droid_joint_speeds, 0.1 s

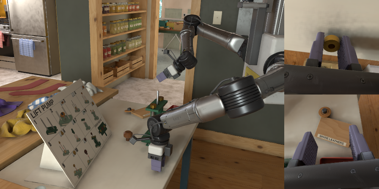R joints 112 40 -126 134 39 -86 -59, 494 -213 213, 75 -25 -62, -32 -95 0, 57. L joints 93 51 -126 98 87 -57 -152, 505 330 15, 0 0 -100, -33 -94 0, 27. Torso joints 302. Base. Camera 534 1226 617, 4 -94 -33, -100 -5 3

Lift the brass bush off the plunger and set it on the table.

[0.00, 0.00, 0.00, 0.00, 0.00, 0.00, 0.00, 0.39, 0.00, 0.00, 0.00, 0.00, 0.00, 0.00, 0.00, 0.57, 0.000, 0.000, 0.000, 0.00]
